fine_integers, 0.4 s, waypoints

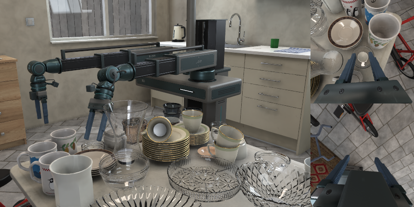R 794 -171 754, 0 0 -100, 0 -100 0, 80. L 778 293 801, 49 29 -82, 50 -87 -1, 40. Camera 1225 1165 1192, -62 -74 -27, -76 65 -1
79351,-17073,75436,-31394,0,30,8000,77800,29292,80078,-27533,-7248,-8611,3959

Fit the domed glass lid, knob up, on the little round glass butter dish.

79361,-17063,75418,-31404,0,13,8000,77688,29098,85818,-25039,-6620,-12900,3959
